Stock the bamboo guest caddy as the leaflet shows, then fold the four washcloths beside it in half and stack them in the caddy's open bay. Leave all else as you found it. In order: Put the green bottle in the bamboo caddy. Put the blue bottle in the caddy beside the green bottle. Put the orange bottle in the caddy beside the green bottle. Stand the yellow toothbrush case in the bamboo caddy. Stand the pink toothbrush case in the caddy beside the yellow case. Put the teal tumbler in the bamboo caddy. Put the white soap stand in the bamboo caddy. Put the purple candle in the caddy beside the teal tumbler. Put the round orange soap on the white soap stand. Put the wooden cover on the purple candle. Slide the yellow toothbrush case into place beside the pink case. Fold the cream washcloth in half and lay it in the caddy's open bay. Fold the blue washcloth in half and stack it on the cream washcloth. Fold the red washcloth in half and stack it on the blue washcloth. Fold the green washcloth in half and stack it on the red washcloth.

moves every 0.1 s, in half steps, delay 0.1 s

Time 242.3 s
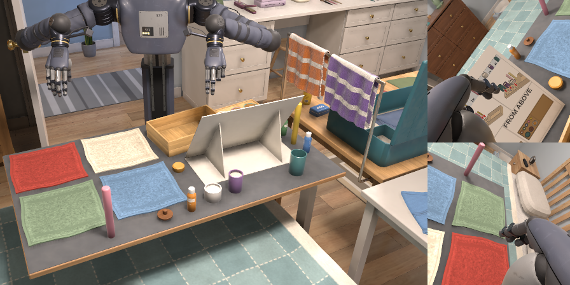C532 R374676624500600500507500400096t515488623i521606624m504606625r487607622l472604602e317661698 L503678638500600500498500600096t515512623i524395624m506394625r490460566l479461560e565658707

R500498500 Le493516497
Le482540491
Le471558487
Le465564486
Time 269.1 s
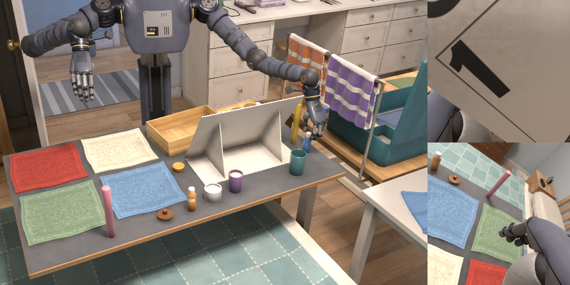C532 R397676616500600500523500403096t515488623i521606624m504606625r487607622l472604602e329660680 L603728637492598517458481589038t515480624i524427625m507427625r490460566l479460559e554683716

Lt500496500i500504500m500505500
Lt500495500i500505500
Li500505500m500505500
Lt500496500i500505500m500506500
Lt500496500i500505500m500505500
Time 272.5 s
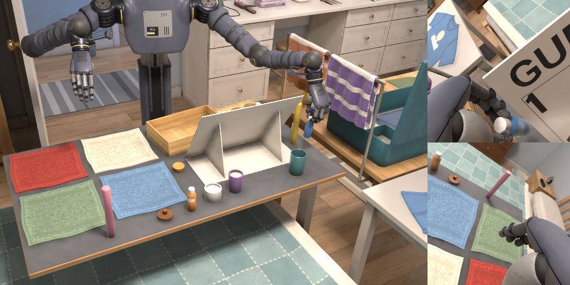C532 R397676616500600500523500403096t515488623i521606624m504606625r487607622l472604602e329660680 L603709637492598517458481589014t515470624i524442625m506440626r490458556l478458551e557678715

L500446500
L500444500
L498444502498498498500
L495446505493496495500
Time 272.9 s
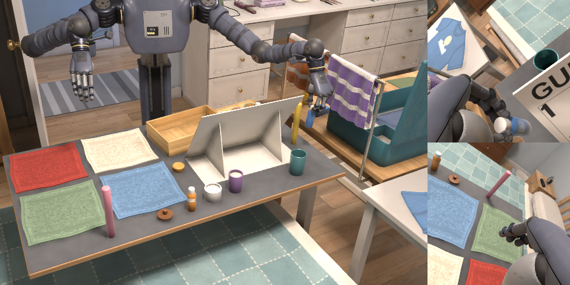C532 R397676616500600500523500403096t515488623i521606624m504606625r487607622l472604602e329661680 L603697637492598517458481589014t515470624i524442625m506440626r490458556l478458551e558673713

L491446508484494493500
L490446510476492488500
L488448512473492486500
L484450515475490486500m499509496r499499499
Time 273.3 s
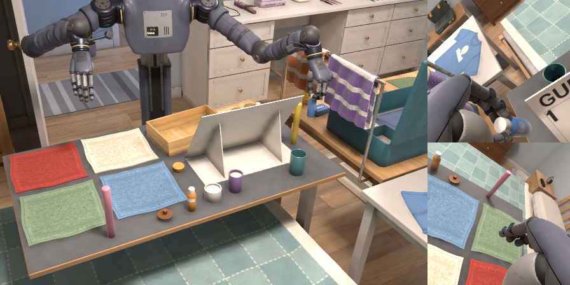C532 R397676615500600500523500403096t515488623i521606624m504606625r487607622l472604602e329660680 L601684638498600505453494588014t515470624i524442625m506440626r490458556l478458551e559676716

L475460521478490488500
L464472527482492491500
L450488537489492494500t501484495i498508497m500510495
L439502545493492495500t502482495m500511495
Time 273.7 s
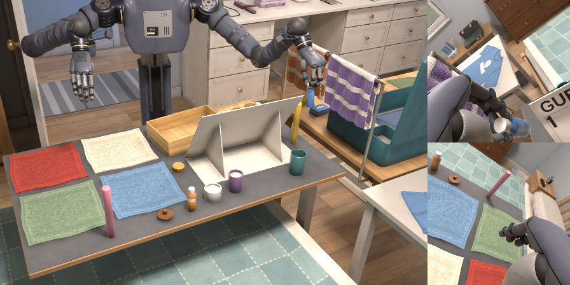C532 R397676615500600500523500403096t515488623i521606624m504606625r487607622l472604602e329661680 L596675642508599488447514584013t515470624i524442625m506441625r490457556l478458551e559684724

L435508548493492497500t502481494i498509497
L433510548495492497500
L435514548495494497500
L437518547498494498500e473542531
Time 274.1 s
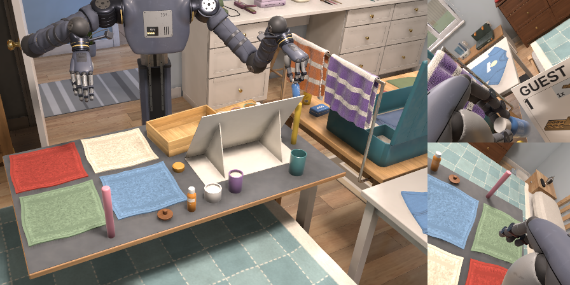C532 R397676616500600500523500403096t515488623i521606624m504606625r487607622l472604602e329660680 L582676652513598483443521579013t515469624i524443625m506441625r489457556l478458551e555694732

L445528548505498503500
L451536547509502507500
L454544549512502508500
L456546548514502510500
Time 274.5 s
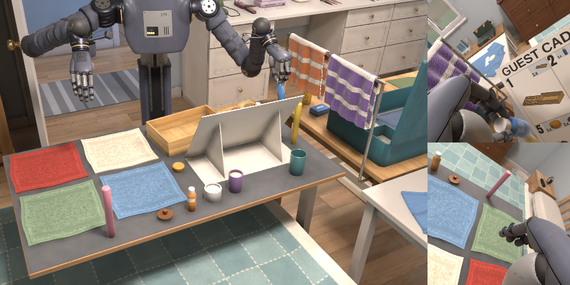C532 R397676616500600500523500403096t515488623i521606624m504606625r487607622l472604602e329660680 L570682663512598484441520578013t515469624i524443625m506441625r489457556l478458551e550702740

L456546548514504510500
L456544548512504508500
L456544548512504508500t501484495i498507497m500510495
L457544546512504508500t501482495i498508497m500511495
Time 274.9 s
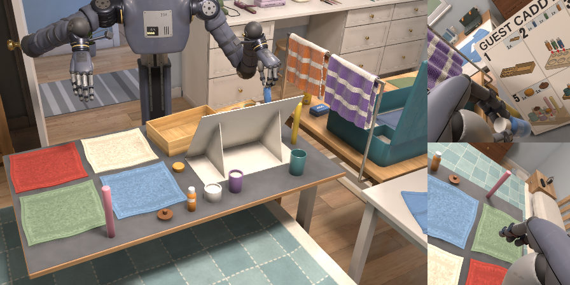C532 R397676616500600500523500403096t515488623i521606624m504606625r487607622l472604602e329660680 L560692674506600492442510581013t515469624i524443625m506441625r489457556l478458551e545708748

L461546543514502510500t501481494i498509496
L466546538516502511500t501484495i499507497m499510495e490510538
L473544531519502513500t500486496m499509496e511496539
L482544525519500513500t501484495m499510495e520488533
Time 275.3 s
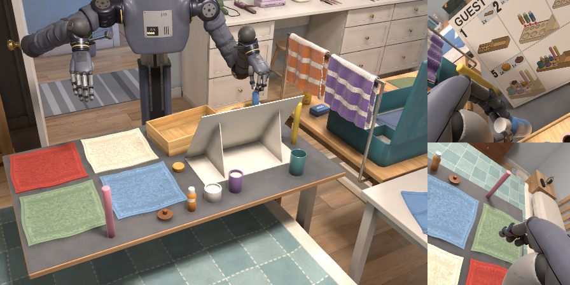C532 R397676616500600500523500403096t515488623i521606624m504606625r487607622l472604602e329660680 L551702684498600502443497582013t515470624i523443625m507441625r489457556l478458551e541712757

L487542519518500511500t501482494i498508497m499511495e521486529
L488538514514500510500t501484495i498507497m499510495e521486527
L495530507507500507500t501486496i499506498m500509496e515488526
L498522502t500487496e510490523
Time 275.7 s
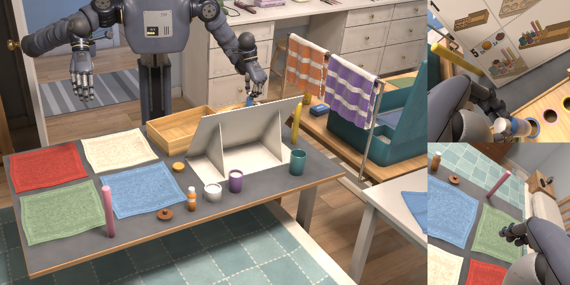C532 R397676616500600500523500403096t515488623i521606624m504606625r487607622l472604602e329660680 L547712689490598515444482581013t515470624i523442625m506441625r489457556l478458551e545709764

L500514500i499506498e511490518
L500510500e511492514
L500506500e505494507
hold
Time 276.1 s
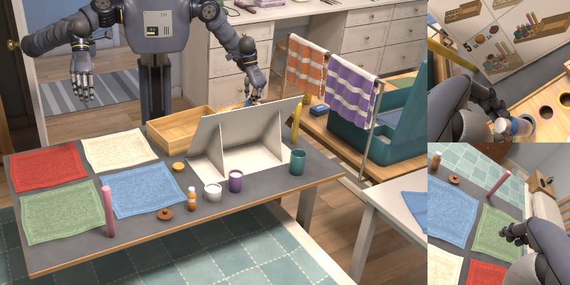C532 R397676616500600500523500403096t515488623i521606624m504606625r487607622l472604602e329660680 L547716689489598516445481581014t515470624i524443625m507441625r489457556l478458551e547707768

hold
hold
L500500500500500498500
L500502500499500496500
L498504500497500494500
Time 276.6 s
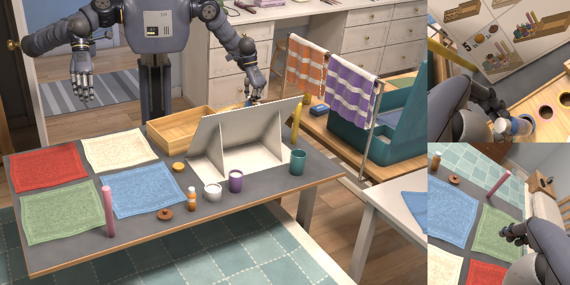C532 R397676616500600500523500403096t515488623i521606624m504606625r487607622l472604602e329660680 L547716689489598516445481581014t515470624i524443625m507441625r489457556l478458551e548707769

L498506498497500492500
L498506498497500492500
L498506498497500492500
L498506498499500494500
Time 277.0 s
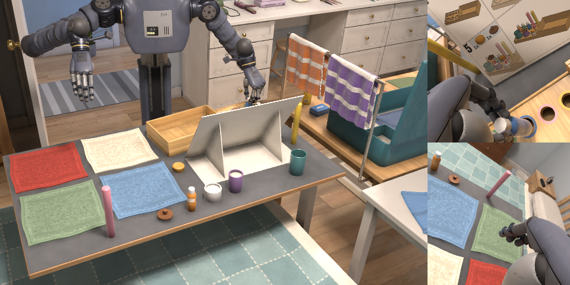C532 R397676616500600500523500403096t515488623i521606624m504606625r487607622l472604602e329660680 L547717689494599514444485581014t515470624i524443625m507441625r489457556l478458551e547707770

L500504500499500496500
Lt501486496
L500500500
hold
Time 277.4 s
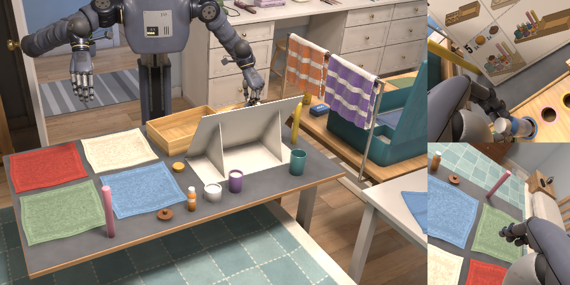C532 R397676616500600500523500403096t515488623i521606624m504606625r487607622l472604602e329660680 L547718689497599513443488581014t515470624i524443625m507441625r489457556l478458551e547707771

hold
L500502500
L500504500
L500506500
L500510500
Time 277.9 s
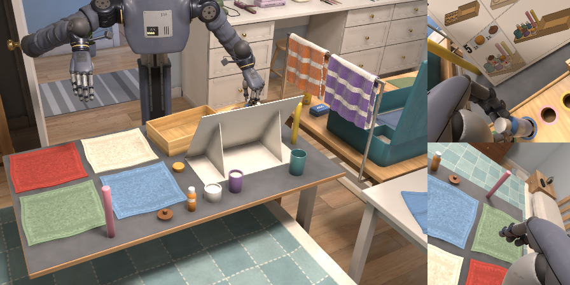C532 R397676616500600500523500403096t515488623i521606624m504606625r487607622l472604602e329660680 L547719688497599513443488581014t515470624i524443625m507441625r489457556l478458551e547707772

L498512500
L498514500
L500514500
L500514500
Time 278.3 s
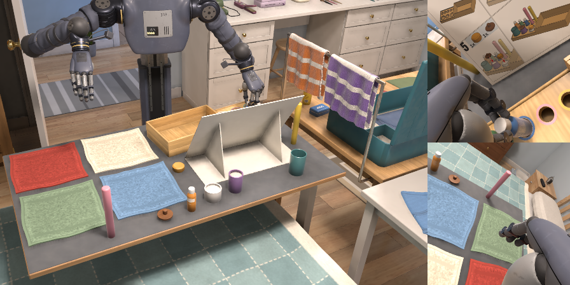C532 R397676616500600500523500403096t515488623i521606624m504606625r487607622l472604602e329660680 L546722688497599513443488581014t515470624i524443625m507441625r489457556l478458551e546707773

L500514502
L500514502
L500510500
L500506500
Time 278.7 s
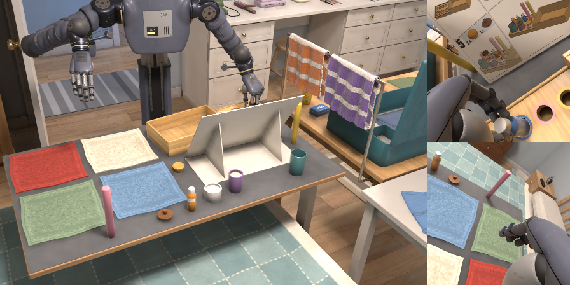C532 R397676616500600500523500403096t515488623i521606624m504606625r487607622l472604602e329660680 L547725689497599513443488581014t515470624i524443625m507441625r489457556l478458551e545708775

Lt502487496i499505498m499510495
hold
hold
Lt500493498i499503499m499505498
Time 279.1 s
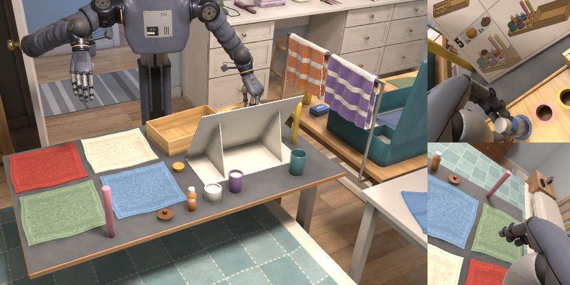C532 R397676616500600500523500403096t515488623i521606624m504606625r487607622l472604602e329660680 L547725689497599513443488581014t516470624i524442625m507441625r489457556l478458551e544708775

Lt499500500i499500500m500500501
Lt499501500i500498500m500498500
L500500500t499502500i500497500m501497500
Lt500503500i500496500m500496499
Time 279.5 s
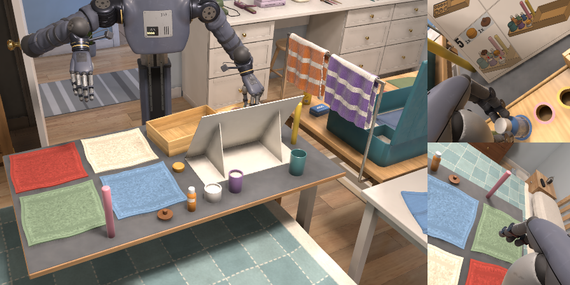C532 R397676616500600500523500403096t515488623i521606624m504606625r487607622l472604602e329660680 L547725689497599513443488581017t516472624i524441625m507439626r489457556l478458551e544708775

Lt500508500i500490500m500490500r500501502l500501501
Lt500510500i500486500m500486500r500502506l501503503
Lt500507500m500489500r500501504l500501504
Lr501503504l501501503
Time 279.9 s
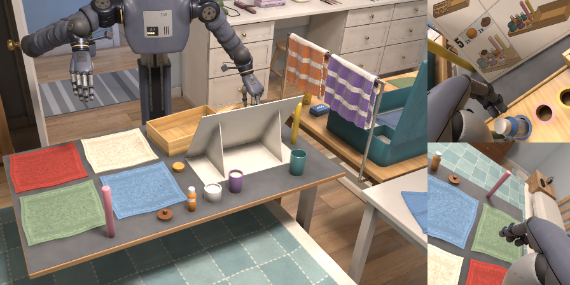C532 R397676616500600500523500403096t515488623i521606624m504606625r487607622l472604602e329660680 L547725689497599513443488581037t515480624i524429625m507428625r490459559l478460553e544708775

Lm499499500r500501505l500499504
Ll501501505
hold
Lr500500502
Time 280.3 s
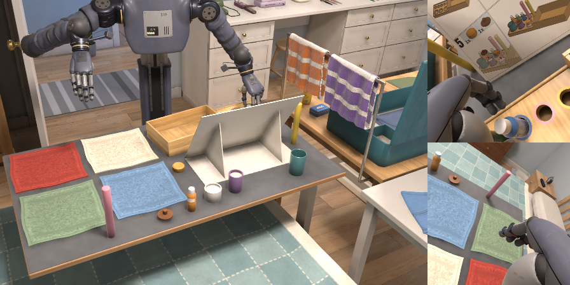C532 R397676616500600500523500403096t515488623i521606624m504606625r487607622l472604602e329660680 L547725689497599513443488581042t515482624i524425625m506425625r490460565l478460558e544708775

Lr500500501
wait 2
R507502491500496500500 L500488500
R515502479498490500500 L500476500
R523504470498484498500 L500464498
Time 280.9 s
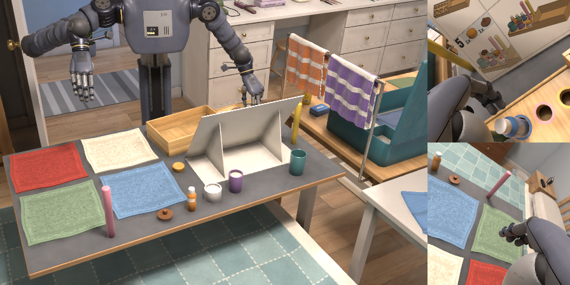C532 R397676615500600500524500403096t515488623i521606624m504606625r487607622l472604602e329661679 L546724689497599513443488581042t515482624i524425625m506425625r490460566l479461559e545708775

R530506460498480498500 L497456496
R535508453498476498500 L488452492498502498500
R536508451496474499500 L480456487494506499500
R536506451495474497500 L468462481492510499500
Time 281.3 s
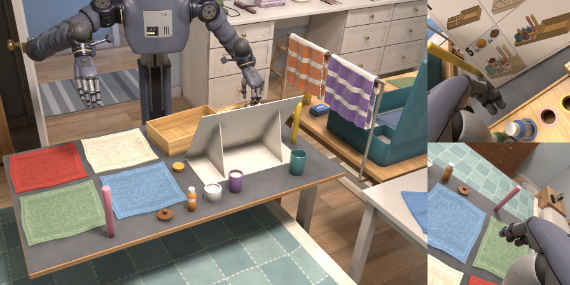C532 R404678606501600499538498408096t515488623i521606624m504606625r487607622l472604602e335663674 L545715688498599512444489582042t515482624i524425625m506425625r490460566l479461559e547707769

R536506451495474497500 L459468477489512498500
R536506451496476499500 L457470473489512496500
R536508451496476499500 L457470473489512498500
R536508451497474496500 L457470473487512498500
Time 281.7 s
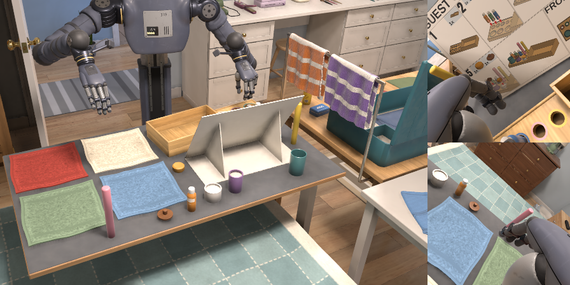C532 R412679595503600496556495417096t515488623i521606624m504606625r487607622l472604602e344664668 L537708682501600504451497587042t515482624i524425625m506425625r490460566l479461559e548707761

R534506451497474496500 L457472475487512498500
R531506456496478499500 L461474476489510498500
R528504463496482499500 L466478480492508499500
R522504472498486498500 L475482486494506499500
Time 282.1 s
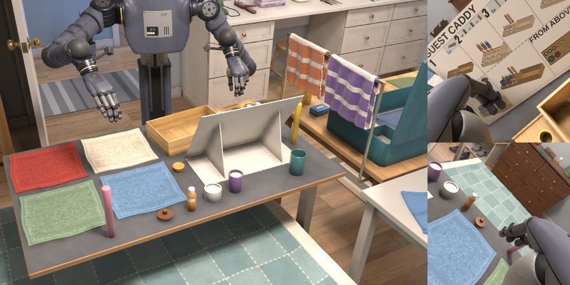C532 R419681585505600495570493429096t515488623i521606624m504606625r487607622l472604602e355664662 L528701676503600496458505591042t515482624i524425625m506425625r490460566l479461559e546708753

R515502481498490498500 L484488491496506499500
R507500493 L491494495
hold
R500498500498500500500
